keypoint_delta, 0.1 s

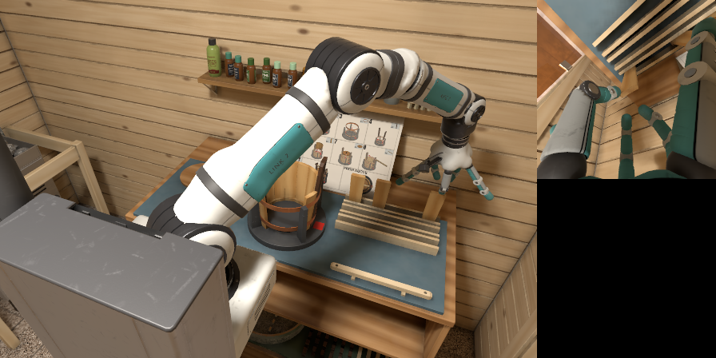R 476 614 781, 15 98 14, 38 -19 91, 39, tips 0 -28 147, 112 -37 130, 16 22 146, -16 22 147, -109 -35 133. Base. Camera 819, -1 61 79, 100 1 0

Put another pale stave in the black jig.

R500504501502500504498501495t500504500i501499499m499498501r502497500l496499496 B500500500
